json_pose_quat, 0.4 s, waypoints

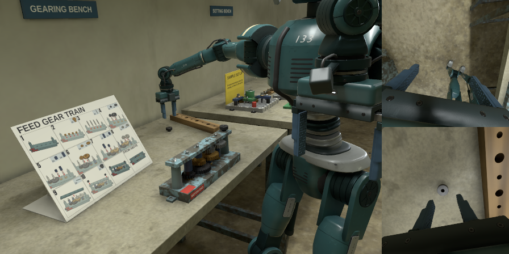R 210 -723 86, -1 1 -100, -98 -18 1, 48. L 369 380 290, 0 0 -100, 19 -98 0, 110. Base. Camera 746 684 492, -40 -87 -30, -90 44 -6
{"right": {"position": [0.210, -0.723, 0.086], "rotation": [0.001, -0.768, 0.641, 0.005], "gripper": 0.048}, "left": {"position": [0.369, 0.380, 0.290], "rotation": [0.001, -0.995, -0.098, 0.000], "gripper": 0.110}, "base": [0.000, 0.000, 0.000]}

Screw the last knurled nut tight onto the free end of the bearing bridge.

{"right": {"position": [0.217, -0.727, 0.022], "rotation": [0.000, -0.768, 0.641, 0.000]}}
